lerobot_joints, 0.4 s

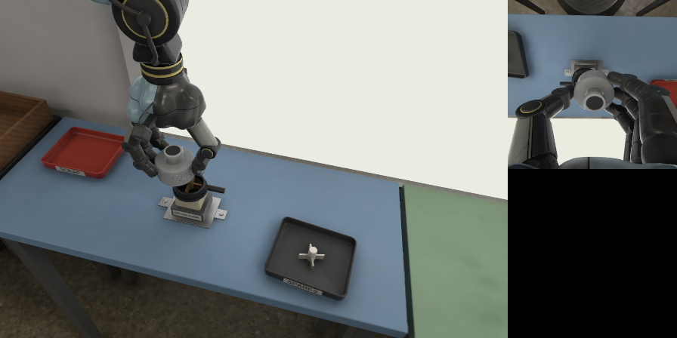R joints -26 82 -50 122 106 52 -166, 514 -168 144, 0 0 -100, 37 93 0, 63, tips 0 -41 176, 30 34 177, 0 45 179, -30 33 177. Torso joints 848. Camera 39 -234 605, 69 -11 -72, -11 -99 5
{"j1.pos": -26.4, "j2.pos": 81.8, "j3.pos": -50.4, "j4.pos": 121.9, "j5.pos": 105.9, "j6.pos": 52.5, "j7.pos": -166.2, "grip.pos": 41, "thumb_x.pos": 0.0, "thumb_y.pos": -40.8, "thumb_z.pos": 175.5, "index_x.pos": 30.3, "index_y.pos": 33.5, "index_z.pos": 177.2, "middle_x.pos": 0.0, "middle_y.pos": 45.1, "middle_z.pos": 178.5, "ring_x.pos": -30.3, "ring_y.pos": 33.0, "ring_z.pos": 176.9, "t1.pos": 848.1}

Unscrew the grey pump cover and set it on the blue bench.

{"j1.pos": -31.4, "j2.pos": 75.9, "j3.pos": -43.5, "j4.pos": 123.3, "j5.pos": 105.1, "j6.pos": 44.1, "j7.pos": -129.3, "grip.pos": 31, "thumb_x.pos": 0.0, "thumb_y.pos": -17.0, "thumb_z.pos": 169.5, "index_x.pos": 30.3, "index_y.pos": 26.0, "index_z.pos": 175.6, "middle_x.pos": 0.0, "middle_y.pos": 24.5, "middle_z.pos": 175.1, "ring_x.pos": -30.3, "ring_y.pos": 26.0, "ring_z.pos": 175.4, "t1.pos": 848.1}
